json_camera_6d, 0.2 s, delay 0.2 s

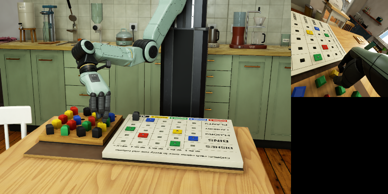R -162 71 1227, 0 97 23, 47 21 -86, 18, tips 19 30 148, 20 83 150, 8 52 89, -13 49 80. Camera 463, 1 -97 -25
{"arm": {"position": [-0.162, 0.071, 1.227], "rotation": [0.884, -0.107, 0.455, 0.467, 0.206, -0.860], "gripper": 0.018, "thumb": [0.019, 0.030, 0.148], "index": [0.020, 0.083, 0.150], "middle": [0.008, 0.052, 0.089], "ring": [-0.013, 0.049, 0.080]}}

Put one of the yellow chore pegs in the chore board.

{"arm": {"position": [-0.162, 0.087, 1.230], "rotation": [0.885, -0.106, 0.453, 0.466, 0.206, -0.861], "gripper": 0.018, "thumb": [0.020, 0.031, 0.148], "index": [0.019, 0.083, 0.150], "middle": [0.007, 0.052, 0.089], "ring": [-0.014, 0.049, 0.079]}}
